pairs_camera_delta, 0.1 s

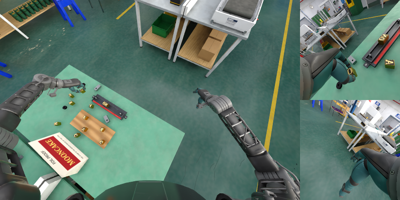R 330 -5 714, 0 36 93, 0 -93 36, 96, tips 15 -12 123, 21 106 124, 4 106 125, -13 107 122. L -519 -76 764, 0 37 93, -78 58 -24, 11, tips 15 -26 124, 15 -62 125, 6 -44 65, -10 -41 57. Camera 1564, 0 -36 -93

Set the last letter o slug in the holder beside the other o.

R: position x=+0 y=+0 z=+0 rotation rx=+0.0 ry=+0.1 rz=+0.1 | L: position x=+17 y=+1 z=-20 rotation rx=+0.0 ry=+6.3 rz=+16.3 grip=-11 thumb thumb_x=+2 thumb_y=-17 thumb_z=-5 index index_x=+3 index_y=+17 index_z=-6 middle middle_x=+0 middle_y=-1 middle_z=-2 ring ring_x=+0 ring_y=-1 ring_z=-1
